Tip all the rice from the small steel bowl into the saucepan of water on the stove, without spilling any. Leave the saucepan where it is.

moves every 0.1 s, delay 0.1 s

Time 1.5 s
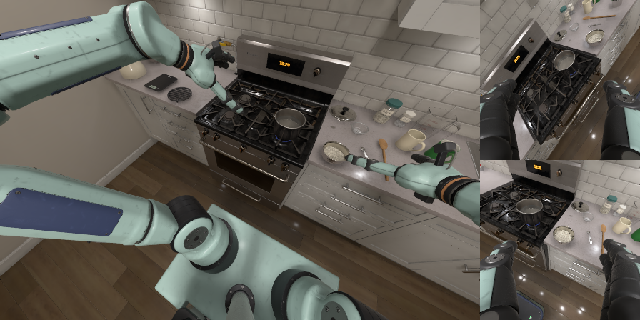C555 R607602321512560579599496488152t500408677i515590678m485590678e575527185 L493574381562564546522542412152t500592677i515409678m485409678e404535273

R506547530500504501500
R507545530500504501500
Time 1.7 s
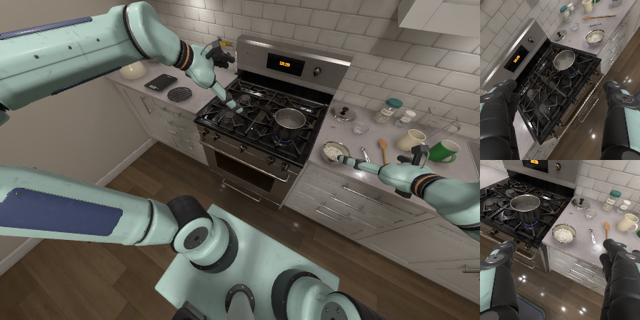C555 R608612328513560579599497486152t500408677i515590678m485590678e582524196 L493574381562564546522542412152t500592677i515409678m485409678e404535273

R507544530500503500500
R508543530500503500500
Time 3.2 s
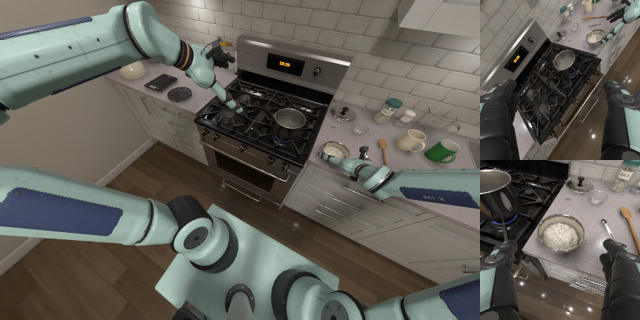C555 R617651358519563576597500475152t500408677i515590678m485590678e609536254 L493574381562564546522542412152t500592677i515409678m485409678e404535273

R507518523t500501500i500499500m500499500
R507522527t500503500i500496500m500496500
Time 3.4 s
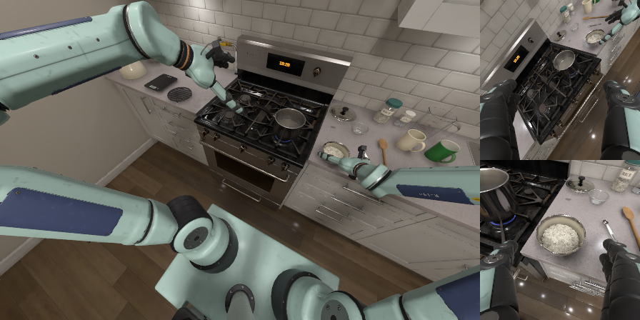C555 R618653362519563576597500475152t500410677i515589678m485589678e610538257 L493574381562564546522542412152t500592677i515409678m485409678e404535273

R507521527t500506499i500495499m500495499
R506518523t500509499i500492499m500492499
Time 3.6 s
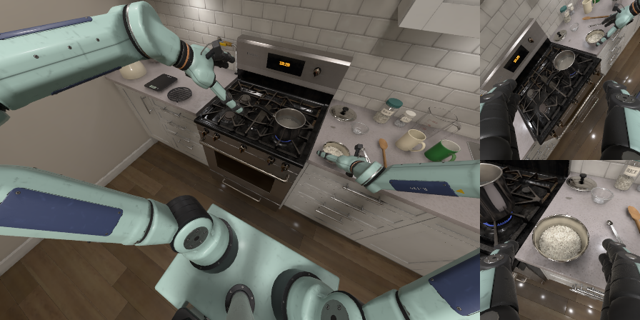C555 R620658367519563576597500476152t500411677i515588679m485588679e612542263 L493574381562564546522542412152t500592677i515409678m485409678e404535273

R504515519t500504499i500496499m500496499
R503511514t500502500i500495500m500495500
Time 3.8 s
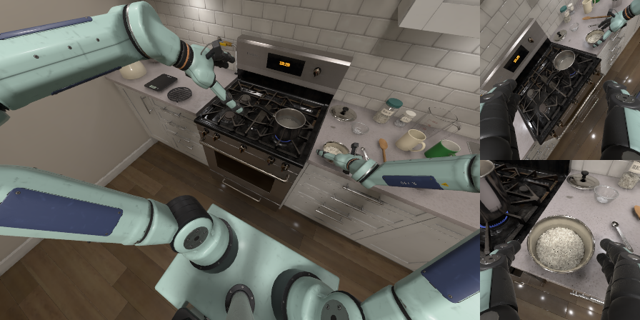C555 R621663374519563576597500476141t500418677i515581678m485581678e614548270 L493574381562564546522542412152t500592677i515409678m485409678e404535273

R502507509t500503500i500494500m500494500
R502504505t500507500i500491500m500491500
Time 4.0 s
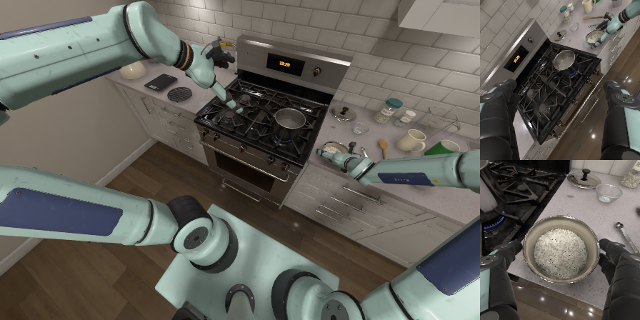C555 R622665376519563576597500476140t500418676i515580678m485580678e614549272 L493574381562564546522542412152t500592677i515409678m485409678e404535273

R501502503t500509500i500489500m500489500
Rt500509500i500489500m500489500
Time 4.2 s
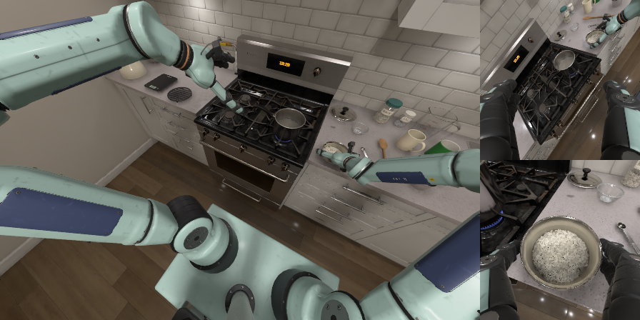C555 R622666377519563576597500475131t500421677i515575678m485575678e615550273 L493574381562564546522542412152t500592677i515409678m485409678e404535273

Rt500508500i500500501m500489500
Rt500507500i500503500m500495500
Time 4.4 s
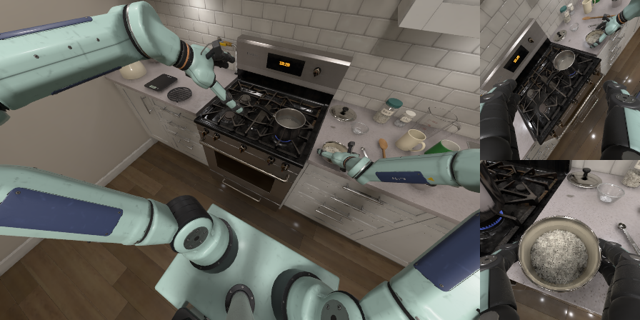C555 R622666378519563576597500475119t500427677i515569678m485568678e615551273 L493574381562564546522542412152t500592677i515409678m485409678e404535273

R500500500t500496500i500497500m500499500
Rt500503502i500489501m500492501
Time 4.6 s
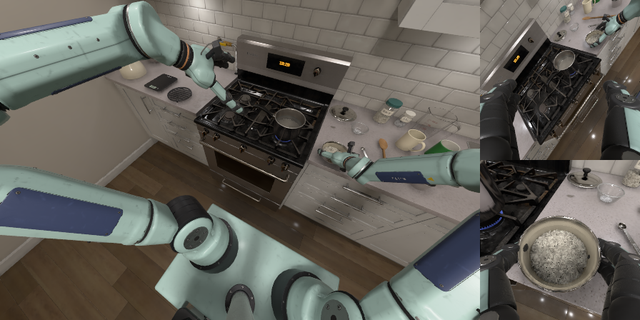C555 R622666378519563576597500475117t500429676i515571678m485566678e615551273 L493574381562564546522542412152t500592677i515409678m485409678e404535273

Rt500512502i500483501m500485501
Rt500521502i500483501m500483501
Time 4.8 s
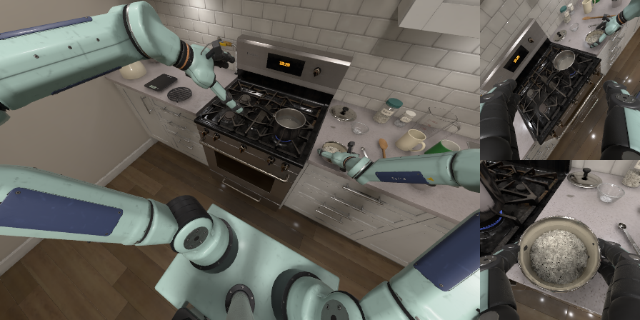C555 R622666378519563576597500475118t500427677i515568678m485566678e615551273 L493574381562564546522542412152t500592677i515409678m485409678e404535273

hold
Rt500522501i500482500m500482500
Ri500481500m500481500
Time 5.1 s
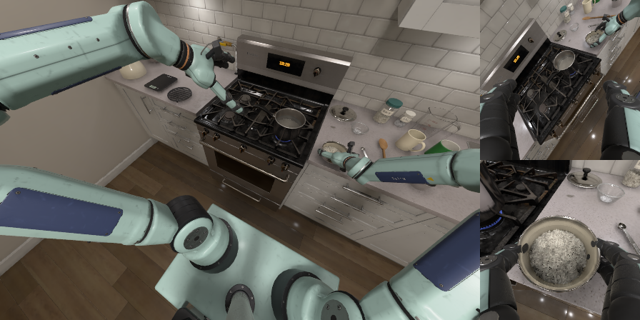C555 R622666378519563576597500475113t500430677i515567678m485564678e615551274 L493574381562564546522542412152t500592677i515409678m485409678e404535273

R500499500
R500497500t500520501
R500492500
R499482501
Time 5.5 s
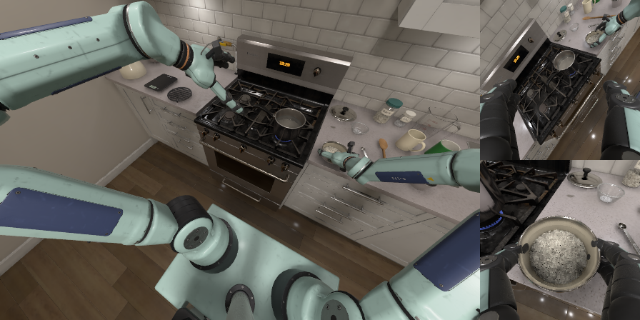C555 R622666378519563576597500475113t500430677i515567678m485564678e614550273 L493574381562564546522542412152t500592677i515409678m485409678e404535273

R498472502500499499500
R497461506498494497500
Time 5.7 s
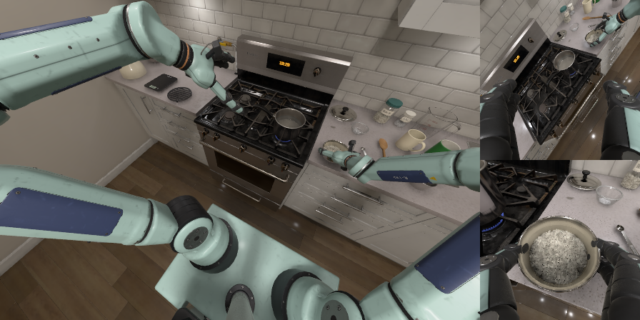C555 R622663378519563576597500475113t500430677i515567678m485564678e613548272 L493574381562564546522542412152t500592677i515409678m485409678e404535273

R494455511496488494500
R491454518495485492500
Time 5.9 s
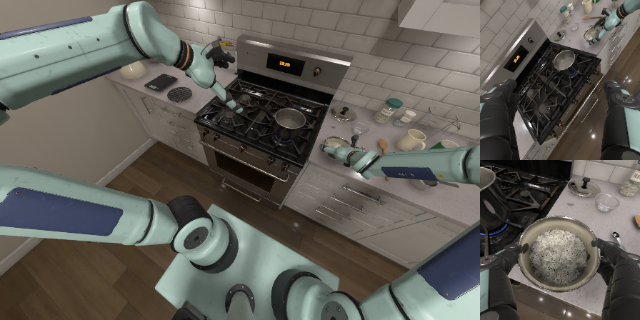C555 R621655379518563576598498479113t500430677i515567678m485564678e610544269 L493574381562564546522542412152t500592677i515409678m485409678e404535273

R488458523494484491500
R485463529494484491500
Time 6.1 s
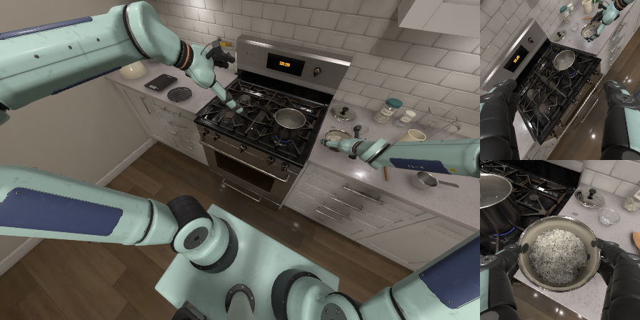C555 R619646383513565575599491490113t500430677i515567678m485564678e605539266 L493574381562564546522542412152t500592677i515409678m485409678e404535273

R482469533495484491500
R480476537495485492500
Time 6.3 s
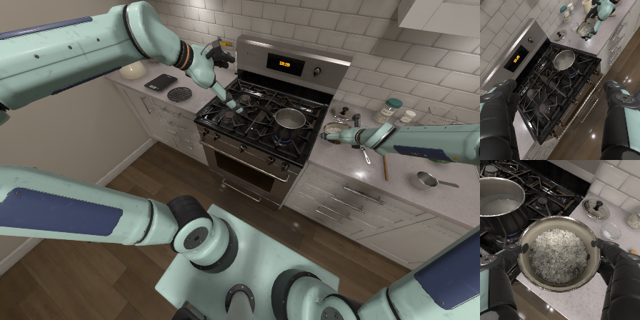C555 R615636390507568573598483506113t500430677i515567678m485564678e597537269 L493574381562564546522542412152t500592677i515409678m485409678e404535273

R479482539495485492500t500521501i500479500m500480500
R478488541495485491500
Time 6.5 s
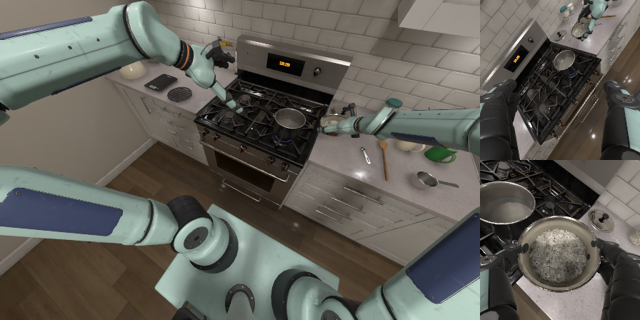C555 R612632396504570571597479515113t500430677i515567678m485564678e595537272 L493574381562564546522542412152t500592677i515409678m485409678e404535273

R478493541496485491500
R479497538496486492500
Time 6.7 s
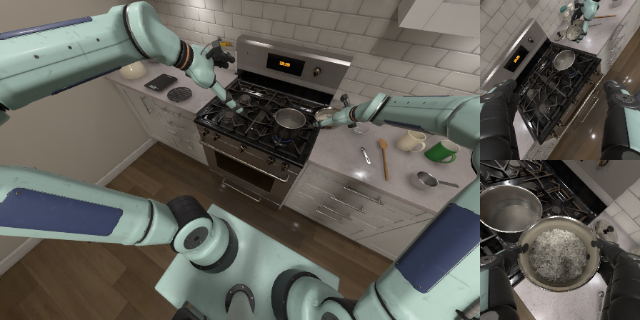C555 R607630405501573568593474527113t500430677i515567678m485564678e592540279 L493574381562564546522542412152t500592677i515409678m485409678e404535273

R482500533497488494500
R487502523498492496500
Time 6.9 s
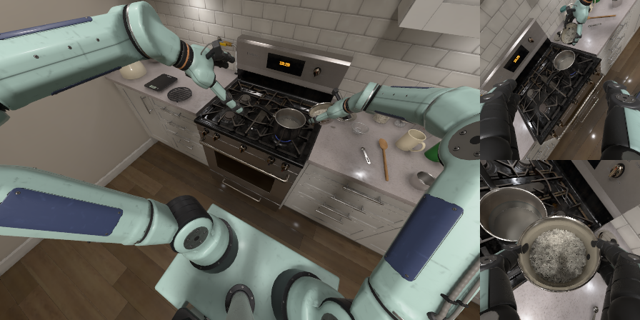C555 R603629413498575566587470538113t500430677i515567678m485564678e590545286 L493574381562564546522542412152t500592677i515409678m485409678e404535273

R493502513499495497500
R497500506
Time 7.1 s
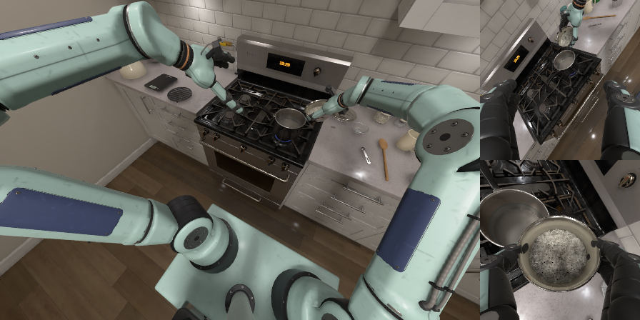C555 R600630419496577564584468545113t500430677i515567678m485564678e589549291 L493574381562564546522542412152t500592677i515409678m485409678e404535272

hold
hold
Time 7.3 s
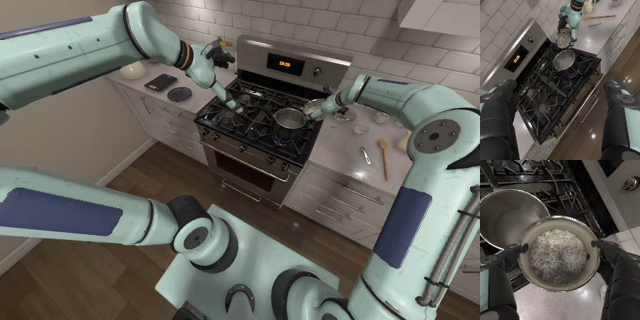C555 R599630421495577563582467547113t500430677i515567678m485564678e588550293 L493574381562564546522542412152t500592677i515409678m485409678e404535273

R500499499
hold
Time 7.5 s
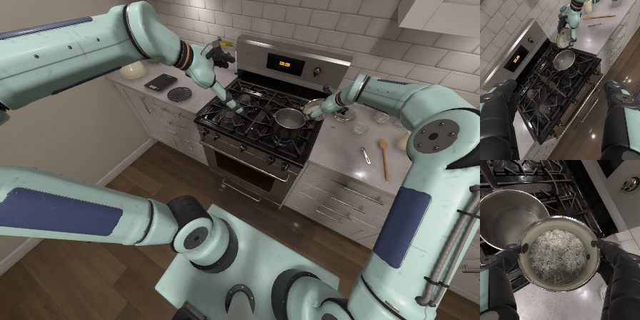C555 R599630421495577563582467546113t500430677i515567678m485564678e588550293 L493574381562564546522542412152t500592677i515409678m485409678e404535273

hold
hold
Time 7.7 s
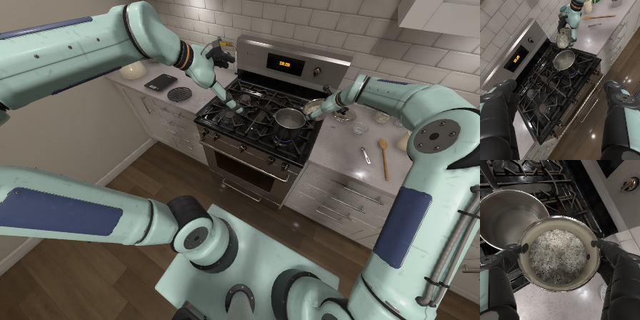C555 R599630421495577564582467546113t500430677i515567678m485564678e588550293 L493574381562564546522542412152t500592677i515409678m485409678e404535273

R499499500500500498500 L497498500
R498498501499500496500 L493496501
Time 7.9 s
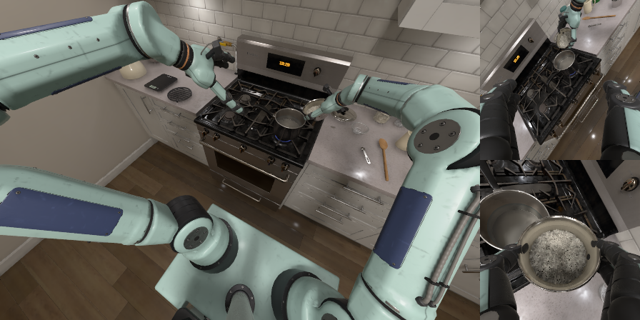C555 R599630421495577564582467546113t500430677i515567678m485564678e588550293 L493574381562564546522542412152t500592677i515409678m485409678e404535273

R495497501498500492500 L487493502
R494496502498500487500 L483490504
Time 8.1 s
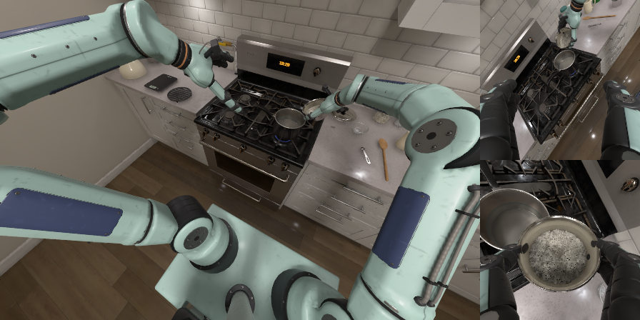C555 R598630421497577563581465546113t500430677i515567678m485564678e586550293 L491573381562564546522542412152t500592677i515409678m485409678e403535272

R491496502497500484500 L478486505
R489496502496500483500e460498508 L475485506
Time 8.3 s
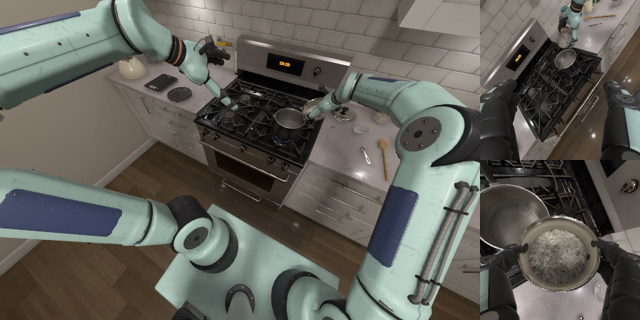C555 R597630421504578562578459547113t500430677i515567678m485564678e580549294 L488571382562564546522542412152t500592677i515409678m485409678e403536272

R488496502496500482500e457501508 L477486505
R489497502497501481500e454503508 L480488504
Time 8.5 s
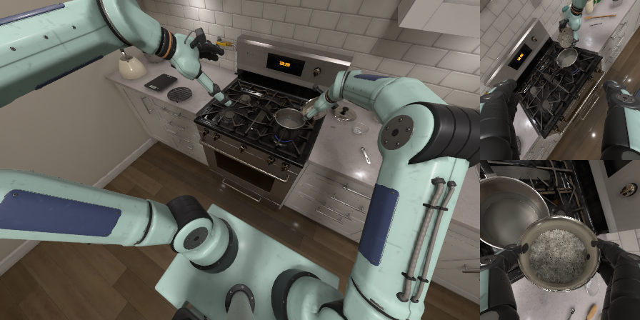C555 R596629422513579560572451549113t500430677i515567678m485564678e573548296 L483568383562564546522542412152t500592677i515409678m485409678e402536272

R488497503497501481500e453506508 L486491503
R487497503497500482500e454509508 L491495502
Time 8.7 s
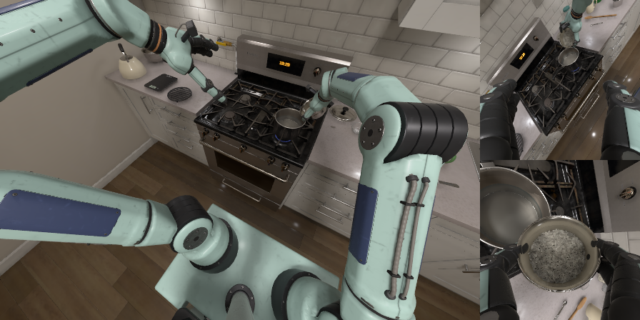C555 R593629422524578558565443550113t500430677i515567678m485564678e563549298 L478565384562564546522542412152t500592677i515409678m485409678e401537272

R488498502497500483500e458511507 L496498501
R490498501497501485500e463512506
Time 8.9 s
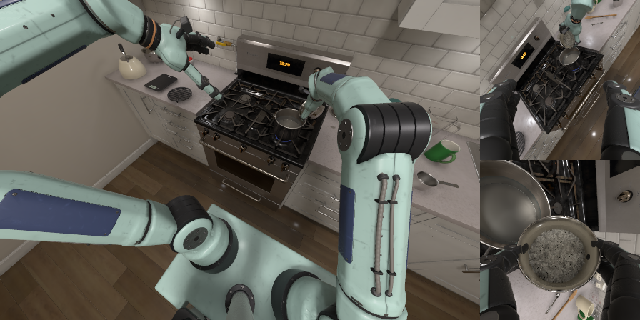C555 R591628423534576556557436552113t500430677i515567678m485564678e554551299 L476564384562564546522542412152t500592677i515409678m485409678e401537272

R492497501498501487500
R493497501498500488500
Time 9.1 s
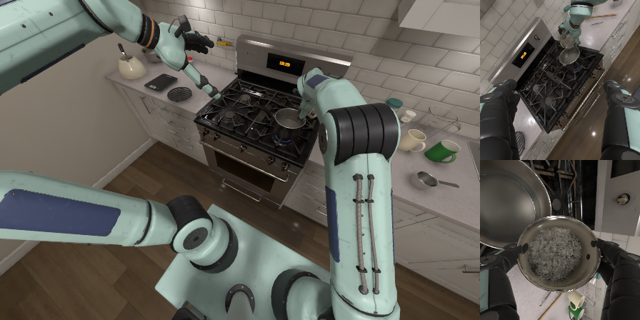C555 R589628423542573554550432553113t500430677i515567678m485564678e547553301 L476564385562564546522542412152t500592677i515409678m485409678e401537272

R494498501498500489500
R495498501498500490500
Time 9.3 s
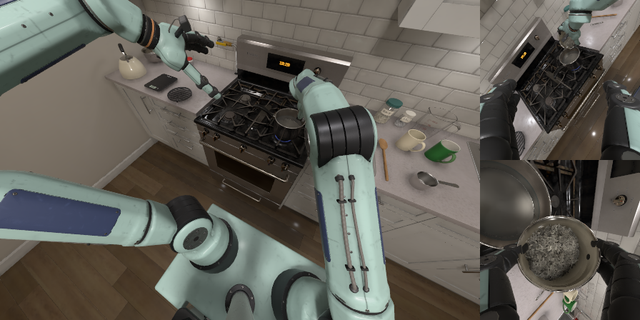C555 R588627423548570553544428554113t500429677i515567678m485563678e541555302 L476564385562564546522542412152t500592677i515409678m485409678e401537272

R495498500498500491500
R495498500498500491500
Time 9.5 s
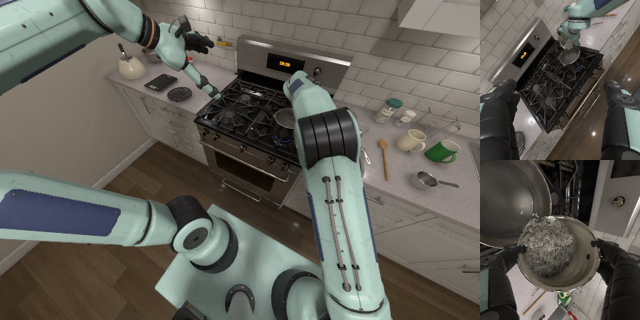C555 R587627424553567552539426555113t500429677i515567678m485563678e537557302 L476564385562564546522542412152t500592677i515409678m485409678e401537272

R494497501499500490500
R494498501499501491500
